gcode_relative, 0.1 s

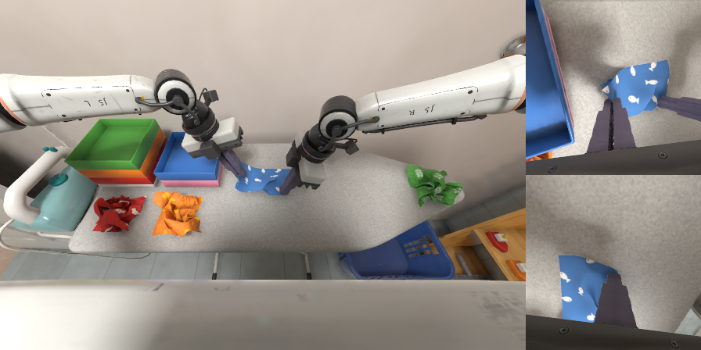R 403 -64 897, -1 27 -96, -100 0 1, 0. L 439 66 932, 0 -34 -94, 0 -94 34, 3. Base. Head 0 55. Camera 142 0 1344, 57 0 -82, 0 -100 0

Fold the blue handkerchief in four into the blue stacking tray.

T1 G91 G1 X-0.2 Y-0.1 Z-0.5
T2 G91 G1 X0.0 Y0.0 Z0.0 A0.0 B0.0 C0.0 S0.2
